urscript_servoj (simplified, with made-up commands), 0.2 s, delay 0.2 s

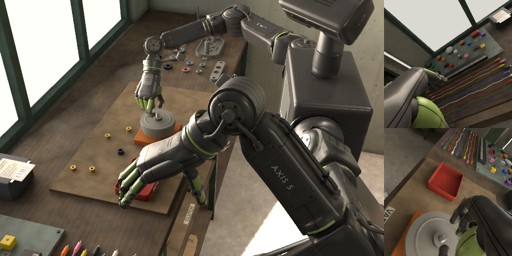R joints 92 55 -108 77 134 -65 -68, 486 -276 119, -16 3 -99, 22 98 -1, 23, tips 17 21 107, 16 74 108, 6 43 74, -10 41 66, -21 39 60. L joints 31 100 17 106 103 -98 19, 327 440 457, 0 0 -100, -100 0 0, 96, tips 15 12 123, 21 -106 124, 4 -106 125, -13 -107 122, -28 -104 102. Torso joints 397. Base. Camera 227 951 976, 9 -80 -59, -99 -12 1
right: servoj([1.6089, 0.9632, -1.8861, 1.3402, 2.3399, -1.1358, -1.1801])
right: rq_move(194)
right: set_thumb([0.017, 0.021, 0.107])
right: set_index([0.016, 0.074, 0.108])
right: set_middle([0.006, 0.043, 0.074])
right: set_ring([-0.010, 0.041, 0.066])
right: set_little([-0.021, 0.039, 0.060])
left: servoj([0.5482, 1.7520, 0.2942, 1.8496, 1.8004, -1.7049, 0.3298])
left: rq_move(0)
left: set_thumb([0.015, 0.012, 0.123])
left: set_index([0.021, -0.106, 0.124])
left: set_middle([0.004, -0.106, 0.125])
left: set_ring([-0.013, -0.107, 0.122])
left: set_little([-0.028, -0.104, 0.102])
set_torso([0.397])
set_base([0.000, 0.000, 0.0000])

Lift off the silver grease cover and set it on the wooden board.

right: servoj([1.5546, 0.9547, -1.8766, 1.3158, 2.3377, -1.1113, -1.2164])
right: rq_move(193)
right: set_thumb([0.017, 0.020, 0.107])
right: set_ring([-0.010, 0.041, 0.065])
set_base([0.000, 0.000, -0.0001])
